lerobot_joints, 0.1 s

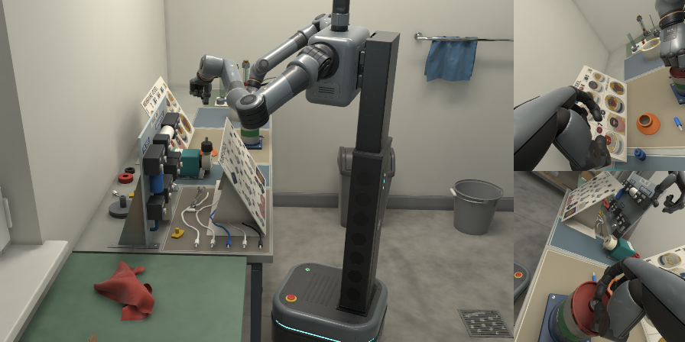R joints 61 78 -85 116 113 -34 -53, 466 -176 129, 0 3 -100, 12 99 3, 1, tips 17 33 107, 25 57 110, 6 45 63, -13 42 57. L joints 26 64 -30 129 57 -57 19, 538 137 285, 12 -10 -99, -75 65 -15, 11, tips 17 -27 108, 26 -66 110, 6 -43 75, -13 -40 66. Torso joints 754. Base. Camera -445 2035 949, 34 -85 -41, -93 -37 1
{"right_j1.pos": 60.9, "right_j2.pos": 78.2, "right_j3.pos": -84.5, "right_j4.pos": 116.1, "right_j5.pos": 112.7, "right_j6.pos": -34.4, "right_j7.pos": -53.2, "right_grip.pos": 1, "right_thumb_x.pos": 17.4, "right_thumb_y.pos": 33.2, "right_thumb_z.pos": 107.0, "right_index_x.pos": 24.8, "right_index_y.pos": 56.6, "right_index_z.pos": 109.5, "right_middle_x.pos": 5.6, "right_middle_y.pos": 45.0, "right_middle_z.pos": 63.5, "right_ring_x.pos": -13.5, "right_ring_y.pos": 41.8, "right_ring_z.pos": 57.1, "left_j1.pos": 26.0, "left_j2.pos": 64.2, "left_j3.pos": -30.4, "left_j4.pos": 129.2, "left_j5.pos": 56.9, "left_j6.pos": -57.0, "left_j7.pos": 18.8, "left_grip.pos": 12, "left_thumb_x.pos": 17.3, "left_thumb_y.pos": -26.9, "left_thumb_z.pos": 107.8, "left_index_x.pos": 25.7, "left_index_y.pos": -66.1, "left_index_z.pos": 109.6, "left_middle_x.pos": 5.6, "left_middle_y.pos": -43.5, "left_middle_z.pos": 74.7, "left_ring_x.pos": -13.1, "left_ring_y.pos": -40.4, "left_ring_z.pos": 66.3, "t1.pos": 754.4, "forward.pos": 0.0, "left.pos": 0.0, "turn_left.pos": 0.0}

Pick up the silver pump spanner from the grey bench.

{"right_j1.pos": 64.2, "right_j2.pos": 81.1, "right_j3.pos": -91.9, "right_j4.pos": 120.9, "right_j5.pos": 101.9, "right_j6.pos": -24.2, "right_j7.pos": -35.5, "right_grip.pos": 0, "right_thumb_x.pos": 17.5, "right_thumb_y.pos": 37.7, "right_thumb_z.pos": 105.5, "right_index_x.pos": 24.8, "right_index_y.pos": 49.7, "right_index_z.pos": 105.8, "right_middle_x.pos": 5.6, "right_middle_y.pos": 45.1, "right_middle_z.pos": 63.3, "right_ring_x.pos": -13.5, "right_ring_y.pos": 42.8, "right_ring_z.pos": 56.1, "left_j1.pos": 26.1, "left_j2.pos": 64.1, "left_j3.pos": -30.6, "left_j4.pos": 129.1, "left_j5.pos": 56.7, "left_j6.pos": -57.0, "left_j7.pos": 18.8, "left_grip.pos": 12, "left_thumb_x.pos": 17.4, "left_thumb_y.pos": -27.0, "left_thumb_z.pos": 107.8, "left_index_x.pos": 26.1, "left_index_y.pos": -66.2, "left_index_z.pos": 109.5, "left_middle_x.pos": 5.6, "left_middle_y.pos": -43.5, "left_middle_z.pos": 74.9, "left_ring_x.pos": -13.3, "left_ring_y.pos": -40.2, "left_ring_z.pos": 65.6, "t1.pos": 755.1, "forward.pos": 0.0, "left.pos": 0.0, "turn_left.pos": 0.0}
